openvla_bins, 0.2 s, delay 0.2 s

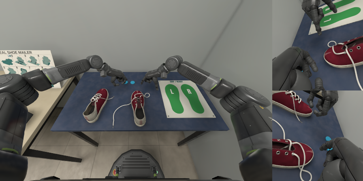R 90 -32 628, -3 71 70, -88 -35 32, 71, tips 15 -12 123, 15 106 123, 6 43 75, -10 40 66, -21 39 59. L -109 -38 634, 7 73 68, -88 36 -30, 6, tips 17 -32 106, 18 -62 108, 6 -43 74, -10 -40 66, -21 -39 60. Base. Head 0 46. Camera 602, 0 -66 -76

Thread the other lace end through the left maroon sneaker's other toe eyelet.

128 128 128 128 128 128 189 128 128 128 128 128 128 128 128 128 128 128 128 128 128 128 145 136 133 107 140 116 15 128 128 128 128 128 128 128 128 128 128 128 128 128 128 128 128 128 128 128 128
